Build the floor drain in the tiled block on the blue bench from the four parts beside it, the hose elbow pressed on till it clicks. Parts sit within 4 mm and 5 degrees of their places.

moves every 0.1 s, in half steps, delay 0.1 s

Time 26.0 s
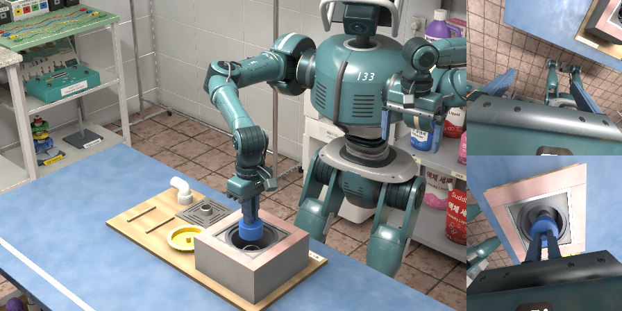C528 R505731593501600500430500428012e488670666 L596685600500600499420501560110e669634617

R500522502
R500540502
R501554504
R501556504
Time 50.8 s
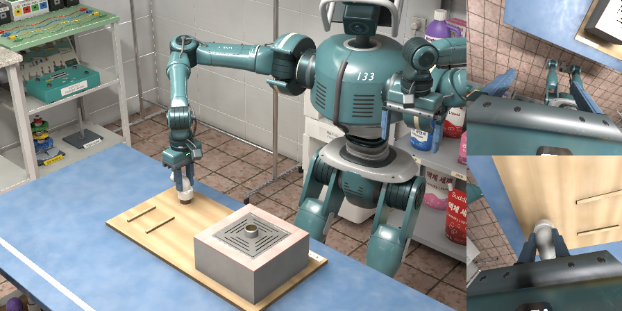C528 R460750667500600500430500428030e458676738 L596685600500600499420501560110e669634617

R552452412e497470415
R554456412e504474405
R554456410e510474406
R555458408e516474407
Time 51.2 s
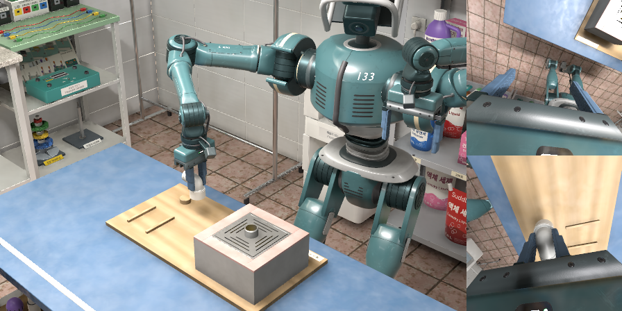C528 R472740649500600501430501428030e459670719 L596685600500600499420501560110e669634617

R555460408
R555462408
R555464408498498500500
R555464408
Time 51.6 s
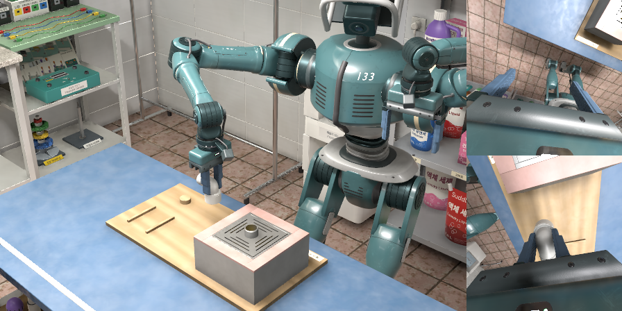C528 R483732630500600500430501428030e464666699 L596685600500600499420501560110e669634617

R557466407
R557468407
R557470405
R555474408e575490414
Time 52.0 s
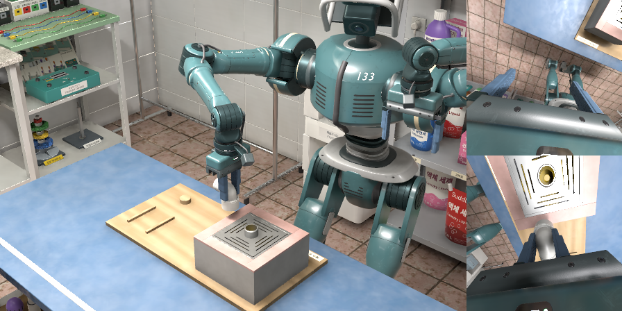C528 R495725610501600500431501428030e476665680 L596685600500600499420501560110e669634617

R552482412e578496421
R537500438498500502500e558508444
R521520463
R505522485
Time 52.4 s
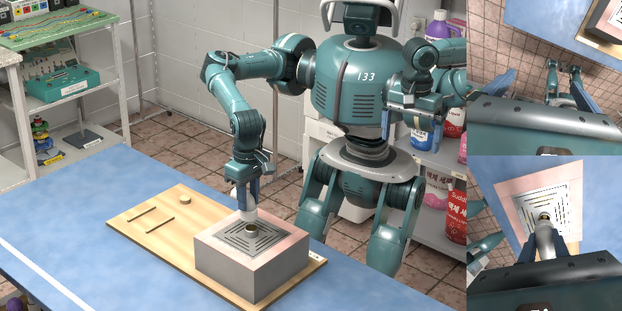C528 R505723595500600501431501428030e488666667 L596685600500600499420501560110e669634617

R501512496
hold
R500502502
hold
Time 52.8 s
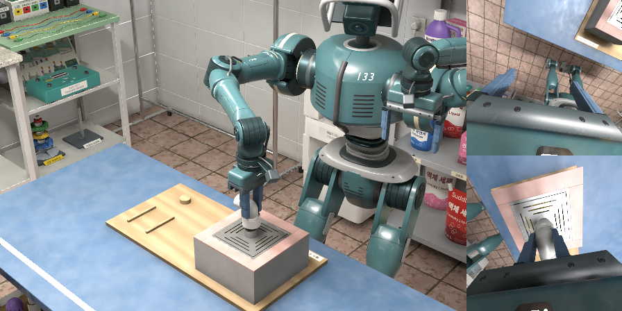C528 R505725594500600500431500428030e489667667 L596685600500600499420501560110e669634617

hold
R498510502
R498522502
R498526502
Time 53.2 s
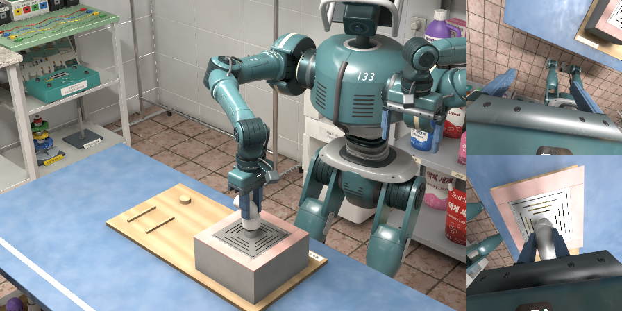C528 R505728594500600500431500428030e488668667 L596685600500600499420501560110e669634617

R498524500
R498522500
R500522500
R500522500
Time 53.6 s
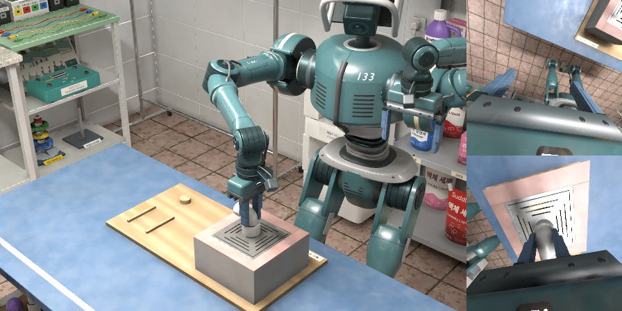C528 R505733594500600500431500428030e488670667 L596685600500600499420501560110e669634617

R500522500
R500528500
R500538500
R500546500
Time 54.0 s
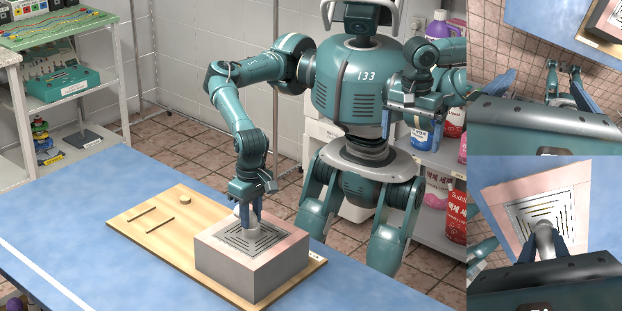C528 R505733594500600499431500428030e488671667 L596685600500600499420501560110e669634617

R500552502
hold
hold
R500540502
R500526502
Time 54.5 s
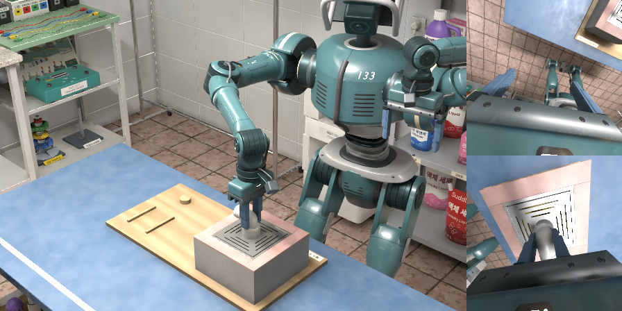C528 R505733594500600499431499428030e488671667 L596685601500600499420501560110e669634617

R500514502
R500502502
R500496502
R500494502
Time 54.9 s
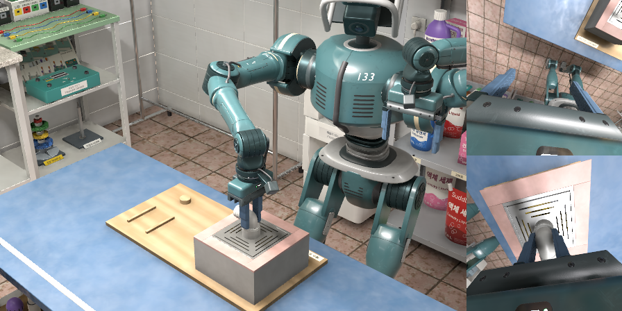C528 R505733594500600499431499428030e487671667 L596685600500600499420501560110e669634617

R500492502
R500490500
R500492500
hold
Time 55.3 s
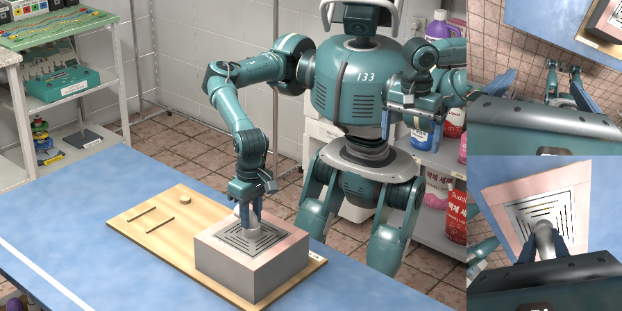C528 R505733594500600500431500428030e487670667 L596685600500600499420501560110e669634617

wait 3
R500500502
R500506502500500500527
hold
hold
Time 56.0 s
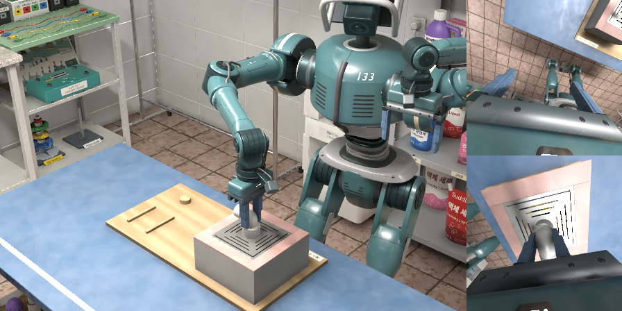C528 R505733594500600500431500428039e487670667 L596685600500600499420501560110e669634617

R500502500
hold
hold
R500498500
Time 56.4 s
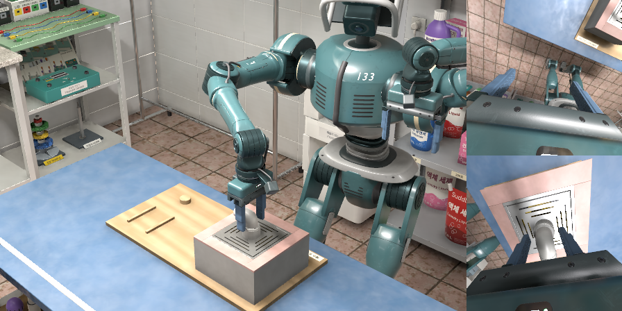C528 R505733594500600500431500428057e487671667 L596685600500600499420501560110e669634617

R500484500
R500462500
R497432507
R495412517
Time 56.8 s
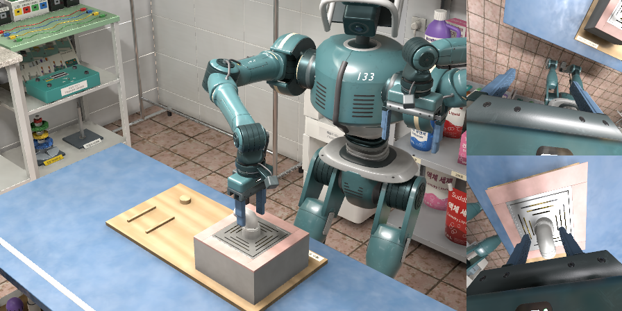C528 R505726595500600500431500428057e487667668 L596685600500600499420501560110e669634617

R490416541
R487436560
R486458554
R490472534
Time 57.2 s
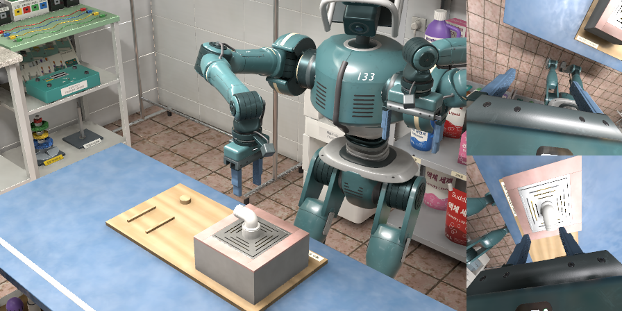C528 R502711604500600499431499428057e481659677 L596685600500600499420501560110e669634617

R497486515
hold
hold
hold
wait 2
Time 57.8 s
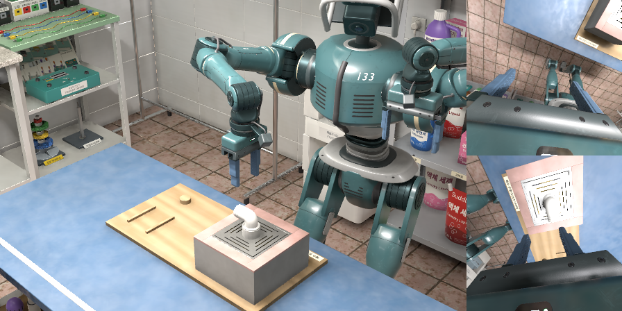C528 R502709606500600500431500428057e480658678 L596685600500600499420501560110e669634617

R500502498
hold
hold
hold
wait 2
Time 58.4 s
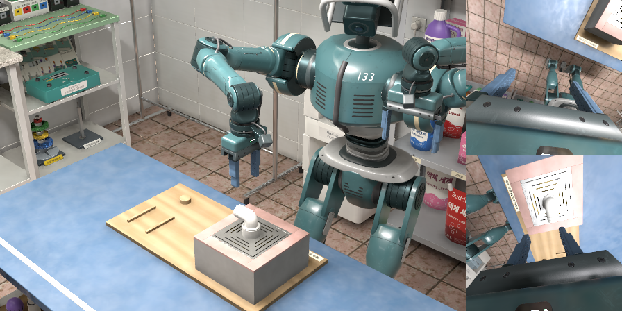C528 R502710606500600500431500428057e480658678 L596685600500600499420501560110e669634617

hold
hold
hold
hold
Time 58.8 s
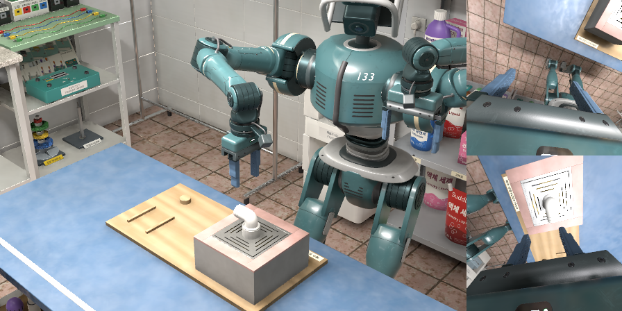C528 R502710606500600500431500428057e480658678 L596685600500600499420501560110e669634617

done
